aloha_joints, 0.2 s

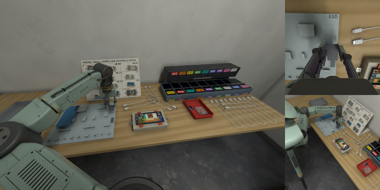R joints -65 100 81 101 -96 -93 -38, 738 122 65, 11 3 -99, 2 -100 -3, 32. Torso joints 596. Base. Camera 242 -12 518, 78 -11 -62, -14 -99 0
[-1.131, 1.739, 1.415, 1.766, -1.675, -1.624, -0.670, 0.26, 0.596, 0.000, 0.000, 0.000]

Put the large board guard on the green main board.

[-1.125, 1.770, 1.392, 1.834, -1.715, -1.634, -0.749, 0.23, 0.595, 0.000, 0.000, 0.000]
